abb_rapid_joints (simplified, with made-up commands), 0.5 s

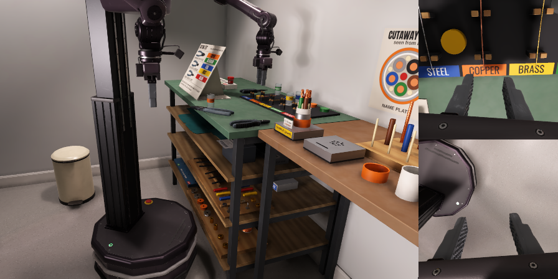R joints 41 84 -85 134 -58 -32 100, 225 -288 980, 0 0 -100, 49 -87 0, 52. L joints 72 54 -100 78 -64 -5 145, 490 358 956, -1 0 -100, 53 -85 0, 36. Torso joints 928. Base. Camera 640 -1094 1187, -25 90 -35, 96 28 2
T_ROB_R: MoveAbsJ [41.0,84.4,-85.4,133.7,-57.6,-32.2,100.3], v10, fine, tool0;
T_ROB_R: g_MoveTo 52.5;
T_ROB_L: MoveAbsJ [72.3,54.2,-99.9,77.6,-64.2,-4.7,145.2], v10, fine, tool0;
T_ROB_L: g_MoveTo 36.3;
Set_torso [928.0];
Set_base [0.0,0.0,0.0];

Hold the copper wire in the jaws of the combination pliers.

T_ROB_R: MoveAbsJ [40.9,84.5,-85.5,133.8,-57.5,-32.2,100.2], v10, fine, tool0;
T_ROB_L: MoveAbsJ [71.9,51.4,-98.6,69.7,-64.6,-2.8,147.1], v80, fine, tool0;
Set_base [-0.1,0.2,0.0];
